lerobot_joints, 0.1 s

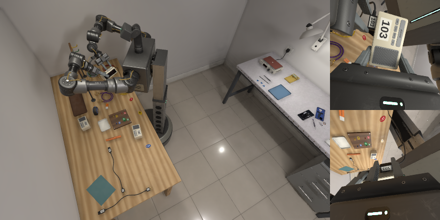R joints 104 8 -82 110 -65 45 64, 308 38 383, -57 24 -79, -56 -82 15, 33. L joints 109 32 -90 120 -68 64 -105, 305 132 405, -70 -21 -68, -66 54 52, 70. Torso joints 785. Base. Camera -282 1073 1450, 6 -55 -83, -99 -15 3
{"right_j1.pos": 104.0, "right_j2.pos": 8.4, "right_j3.pos": -82.3, "right_j4.pos": 109.7, "right_j5.pos": -64.8, "right_j6.pos": 45.0, "right_j7.pos": 64.5, "right_grip.pos": 30, "left_j1.pos": 108.9, "left_j2.pos": 32.1, "left_j3.pos": -89.6, "left_j4.pos": 119.7, "left_j5.pos": -68.0, "left_j6.pos": 63.6, "left_j7.pos": -104.7, "left_grip.pos": 63, "t1.pos": 784.9, "forward.pos": 0.0, "left.pos": 0.0, "turn_left.pos": 0.0}

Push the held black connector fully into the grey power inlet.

{"right_j1.pos": 104.1, "right_j2.pos": 8.6, "right_j3.pos": -82.4, "right_j4.pos": 109.9, "right_j5.pos": -65.0, "right_j6.pos": 44.6, "right_j7.pos": 64.7, "right_grip.pos": 42, "left_j1.pos": 108.8, "left_j2.pos": 32.0, "left_j3.pos": -89.6, "left_j4.pos": 119.5, "left_j5.pos": -67.9, "left_j6.pos": 64.5, "left_j7.pos": -105.5, "left_grip.pos": 54, "t1.pos": 785.0, "forward.pos": 0.0, "left.pos": 0.0, "turn_left.pos": 0.0}
